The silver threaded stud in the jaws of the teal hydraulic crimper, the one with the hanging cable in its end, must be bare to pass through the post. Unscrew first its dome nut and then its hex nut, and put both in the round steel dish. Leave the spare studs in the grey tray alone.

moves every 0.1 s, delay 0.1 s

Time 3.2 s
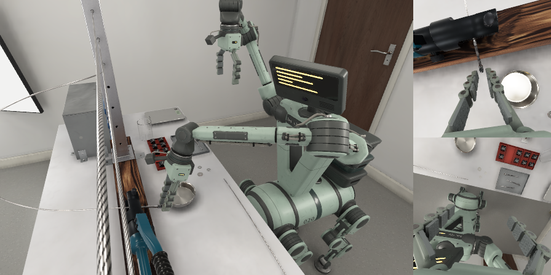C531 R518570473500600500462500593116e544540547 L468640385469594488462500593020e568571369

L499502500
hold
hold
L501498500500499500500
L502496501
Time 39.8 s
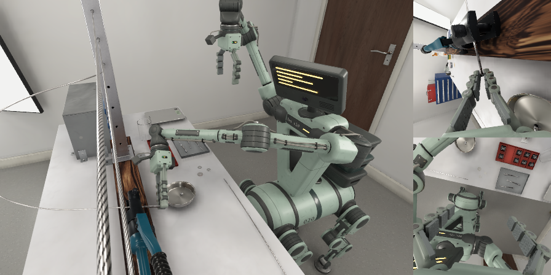C531 R518570473500600500462500593116e544541547 L465641387514553416453578541010e537597412

L501500500506503502497
L501499499513505505500
L501498498522508509500
L501498498528510511500
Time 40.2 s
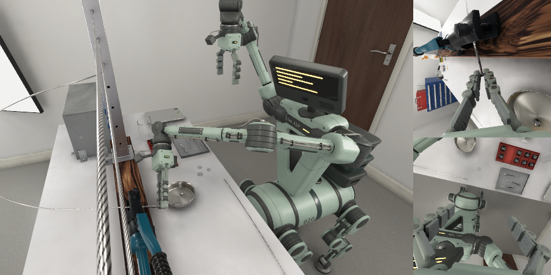C531 R518570473500600500462500593116e544541547 L466641387506564424452569554009e540592405

L502498497531511512500
L502499497532512512500
L502499497531512512500
L501499497530511511500
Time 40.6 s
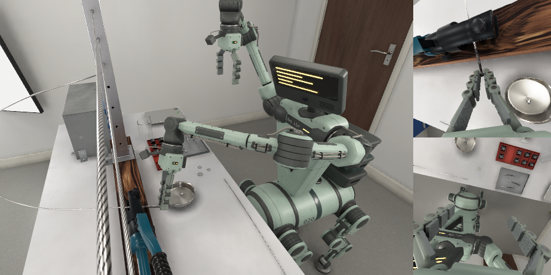C531 R518570473500600500462500593116e544541547 L467640385481590461455527585009e554585377

L501499498524508509500
L501500499516505506500
L502501500508503503500
L504501501
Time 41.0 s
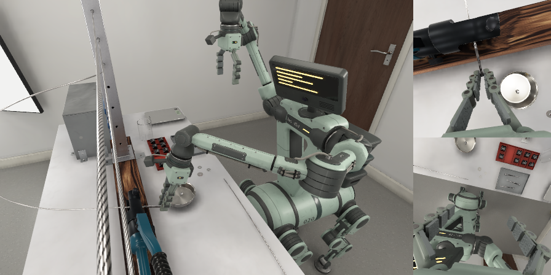C531 R518570473500600500462500593116e544541547 L467640385467594493464494593009e566591359

L504501501
hold
hold
hold
L506503503
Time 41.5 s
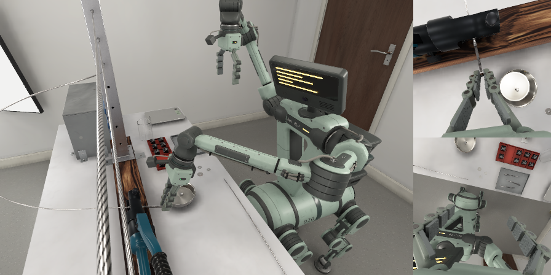C531 R518570473500600500462500593116e544541547 L468640385467594494465494593009e568591357

L512505507
L515502514501500495500
L514499524502500490500
L508500537502500488500
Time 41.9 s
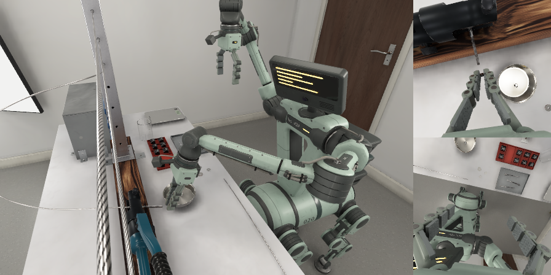C531 R518570473500600500462500593116e544541547 L473641388469595494464494593009e569591357

L501502544502499487500
L495508544502499486500
L493513539503500487500
L495514525502500490500
